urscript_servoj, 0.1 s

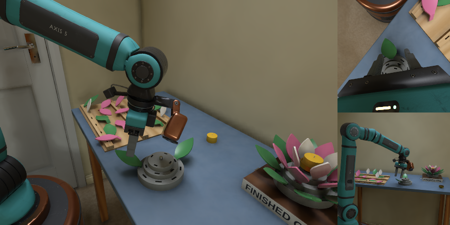R joints 46 -1 114 1 79 -8, 416 -363 85, -14 16 -98, 62 78 4, 58. Camera 204 -792 406, 56 71 -42, 79 -61 2
servoj([0.8022, -0.0256, 1.9931, 0.0151, 1.3873, -0.1401])
rq_move(122)

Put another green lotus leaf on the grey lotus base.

servoj([0.7574, -0.0326, 1.9920, 0.0267, 1.3799, -0.2772])
